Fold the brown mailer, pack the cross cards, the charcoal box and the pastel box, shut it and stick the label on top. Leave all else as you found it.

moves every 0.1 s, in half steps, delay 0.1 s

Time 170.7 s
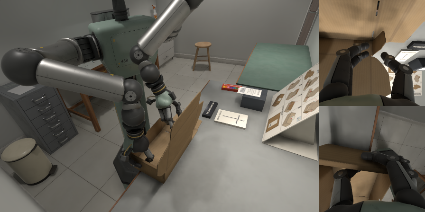C535 R467641358492600497404493526076t500474645i523487630m500568647r477548647e407537361 L507622395536591479551500586028t500531645i523485647m500485647r477431647e531510438

L493508473481510528500
L491508473481512528500
L491508473481512528500e573522528
L491508473481510528500e573528530
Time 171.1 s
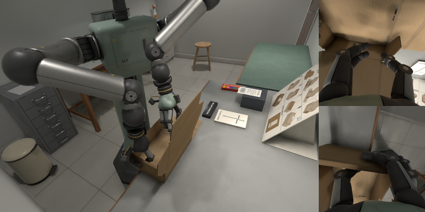C535 R467641358492600497404493526076t500474645i523487630m500568647r477548647e407537361 L505624389517593466555520581028t500531645i523485647m500485647r477431647e543512441

L491508473480510530500e573536532
L491510475480512530500
L491508473481510526500
L488510466483508522500
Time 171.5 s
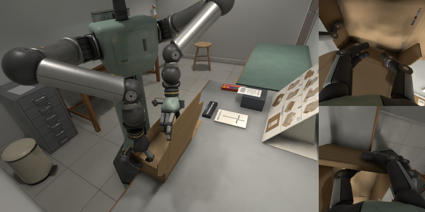C535 R467641358492600497404493526076t500474645i523487630m500568647r477548647e407537361 L503626382495588453554542573028t500532645i523485647m500485647r477431647e558519448

L480512460488506515500
L473516455493504507500
L467518450e470524462
L466518448e461520457
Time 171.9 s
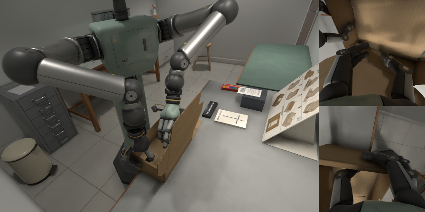C535 R467641358492600497404493526076t500474645i523487630m500568647r477548647e407537361 L498630372485584447553552567028t500531645i523485647m500485647r477431647e562528448

L467518450e460522459
L474520461
L483520474
L491512487
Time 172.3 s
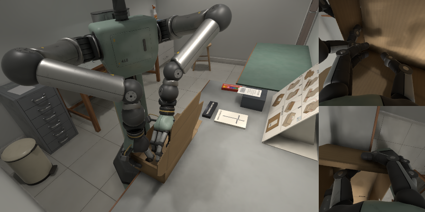C535 R467641358492600497404493526076t500474645i523487630m500568647r477548647e407537361 L492634362485584447553552567028t500531645i523485647m500485647r477431647e554532440

hold
hold
hold
hold
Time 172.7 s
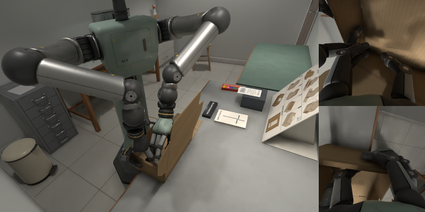C535 R467641358492600497404493526076t500474645i523487630m500568647r477548647e407537361 L491635361485584447553552567028t500532645i523485647m500485647r477431647e553534438

L498502498
L494508495
L494514497
L498516500
R500504502 L502516502
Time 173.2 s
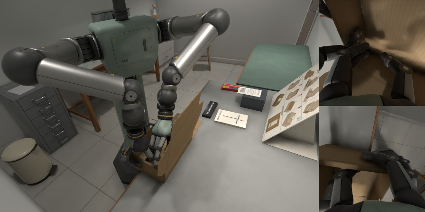C535 R467641358492600497404493526076t500474645i523487630m500568647r477548647e407537361 L491637360485584447553552567028t500531645i523485647m500485647r477431647e552535437

R502510502 L504516504r500501500
R502512502 L504518504r500504500
R502512502 L504520504r500507502e496510496
R500514502 L503520506r500513504
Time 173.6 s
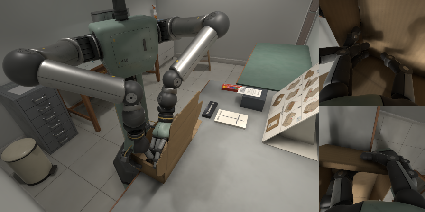C535 R467642358492600497404493526075t500475645i523487629m500568647r477548647e407538361 L491640360485583446553553567028t500531645i523485647m500485647r477425644e552538437

R500516502 L503520508r500516505
R500514504t500504499i500499499 L503522508
R502510504t500508499 L501520506
Rt500510498i500499498r500499499 L501518506
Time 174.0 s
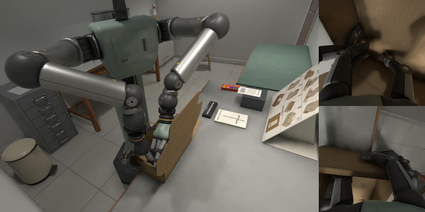C535 R467645358492600497404493526075t500476645i523485627m500568647r477548647e408539361 L491642360484582445552554566028t500531645i523485647m500485647r477419641e553539437

R502506502t500510498i500499499r500498499 Lt500501501
Rt500507499i500499500m500501500 Lt500501502
Ri500499500r500497499 Lt500502502
Lt500503502
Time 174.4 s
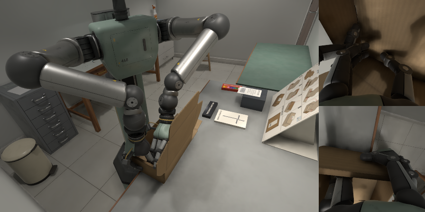C535 R467645358492600497404493527071t500480645i523486627m500569647r477548646e408540361 L491642360484582444552555566026t500530645i523485647m500485647r477419641e553540437

Lt500505502
Rt500489500i500505506m500499500r500500502
Rt500479501i500511508m500498500r500499502
Rt500476502i500511508m500497500r500497502
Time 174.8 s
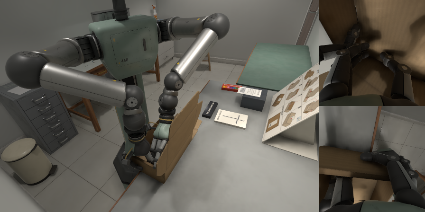C535 R467645358492600497404493526074t500477645i523487629m500570647r477548646e408540361 L491642360485582445552554566026t500530646i523485647m500485647r477419641e553539437

Rt500474501i500512508r500496502
Rt500478498i500513507r500495502
Rt500482497i500513507m500501501r500495501
Rt500489496i500513506m500502500
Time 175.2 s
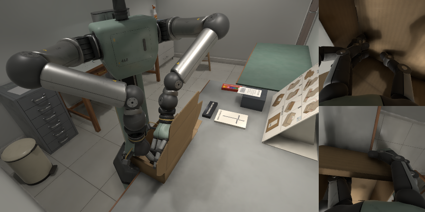C535 R467646358492600497404493526099t500450646i523503639m500567647r477547648e408540361 L491642360485582445552554566026t500530646i523485647m500485647r477419641e553539437

Rt500500499i500511505r500498498
Rt500505500i500508504r500502497
Rt500506501i500506503r500505496
Ri500504503m500501500r500506497
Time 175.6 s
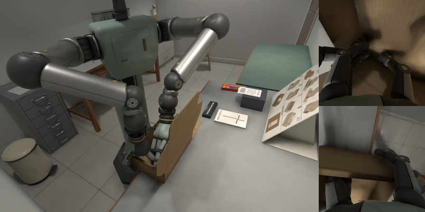C535 R467646358492600497404493526104t500447644i523515645m500569647r477546646e408540361 L491642360485582445552554566025t500530646i523485647m500486647r477419641e553539437

Rt500503501i500503502r500504500
Rm500500501r500500502
Rm500498501r500498502 L502514504
Rm500496501r500497501 L501496506
Rm500494501r500498501 L505474511
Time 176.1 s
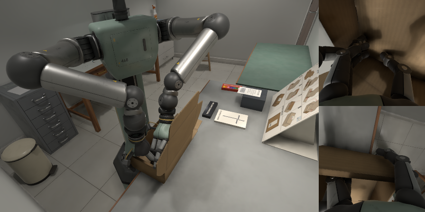C535 R467646358492600497404493526103t500450645i523519647m500571646r477550646e408540361 L491642360485582445552554566026t500530646i523485647m500486647r477419641e553539437

Rt500501500r500498501 L512456521t500499498e508462515
Rm500496500r500497501 L520446536t500498498e521452529
Rt500502499m500499500 L530446554r500505501e537456542
Rm500503499r500497501 L536452569e548462554
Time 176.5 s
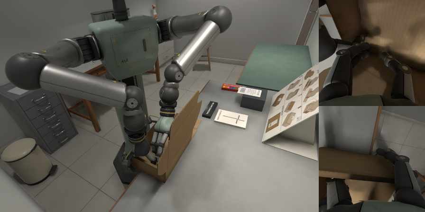C535 R467646358492600497404493526097t500450645i523519647m500566647r477548647e408540361 L494634364485583447553552567028t500532646i523485647m500486647r477437648e555532441

Rt500501500m500505499 L531462566502508496500e537464548
R500496502t500499500r500499500 L518472554505516491500
R500476502m500502500r500500499e500484502 L504480537508524485500
R498456502498500498500r500502499e493470505 L497486524510530481500
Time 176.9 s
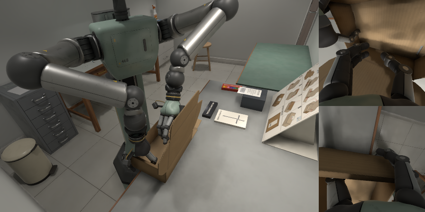C535 R467646358492600497404493526099t500452645i523519647m500569646r477546647e408540361 L500626378485585449558550565027t500531645i523485647m500486647r477439648e563524451

R496450504498504486500 L496490522510532479500
R491452507497506473500 L494490521508530479500
R489450507496508467500 L492490521508532479500
R489452507494510465500 L490490521510532481500
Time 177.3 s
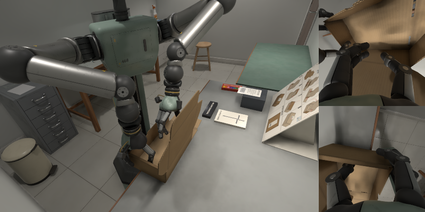C535 R467636358502600496404503528100t500451645i523519647m500570647r477547646e398535362 L499624382487590458578535552027t500531645i523485647m500486647r477439648e559517450

R489464505495514471500 L492490521510532481500e465468490
R490476501495520477500i500501499 L492492521508530479500e461470488
R488490497494528483500 L494492521508530479500e461474488
R488502497495530487500 L494490521508532481500
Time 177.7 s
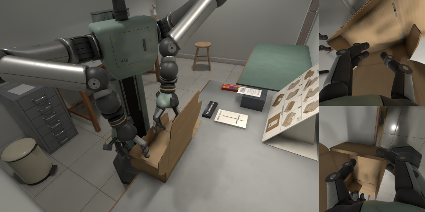C535 R465628359523597490411525538100t500451645i523519647m500570647r477548646e379536365 L497622387492594467592519533027t500531645i523485647m500486647r477439648e551511448

R494508499497520494500 L492490521508532481500
R498514502 L491492523510532479500
R502522502 L491492523510530479500
R502530502500500500500 L492490521508530481500
